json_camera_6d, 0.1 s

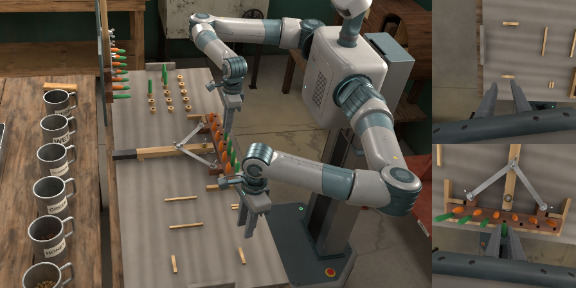R 40 -62 1751, -9 76 64, -20 -64 74, 15. L 82 237 1325, -8 76 65, -39 -62 68, 34. Base. Camera 1204, 8 -76 -64
{"right": {"position": [0.040, -0.062, 1.751], "rotation": [-0.975, 0.068, -0.211, -0.205, -0.642, 0.739], "gripper": 0.015}, "left": {"position": [0.082, 0.237, 1.325], "rotation": [-0.918, 0.193, -0.347, -0.388, -0.622, 0.680], "gripper": 0.034}, "base": [0.000, 0.000, 0.000]}

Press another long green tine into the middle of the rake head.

{"right": {"position": [0.039, -0.048, 1.765], "rotation": [-0.975, 0.068, -0.211, -0.205, -0.642, 0.739], "gripper": 0.000}, "left": {"position": [0.082, 0.238, 1.325], "rotation": [-0.918, 0.193, -0.347, -0.388, -0.623, 0.680], "gripper": 0.034}, "base": [0.000, 0.000, 0.000]}
